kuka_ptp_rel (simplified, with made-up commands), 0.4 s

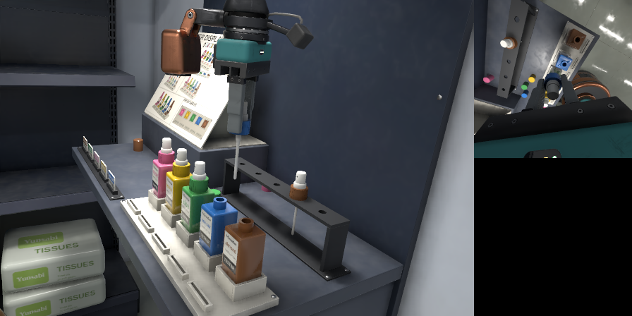R joints 12 10 79 0 90 -162, 750 -146 1039, 1 0 -100, -50 -87 -1, 31. Camera 650 -708 1165, 17 94 -31, 98 -15 9

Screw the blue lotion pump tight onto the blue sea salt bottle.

PTP_REL {A1 1.62, A2 -1.15, A3 2.68, A4 0.01, A5 -1.51, A6 -1.62}
GRIP(0.3)
